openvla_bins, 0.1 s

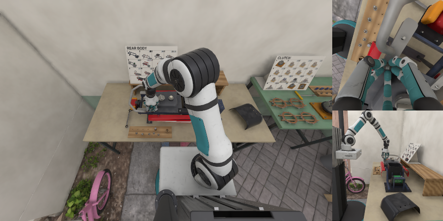R -111 -18 854, -6 57 82, 46 -72 53, 19, tips 0 -18 147, 17 -5 147, 10 14 147, -10 14 146, -17 -6 146. Base. Head 0 57. Camera 906, 0 -54 -84

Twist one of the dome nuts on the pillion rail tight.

128 128 128 131 107 95 32 128 128 128 128 128 128 128 128 128 128 128 128 128 128 128 128 128 128 128 128
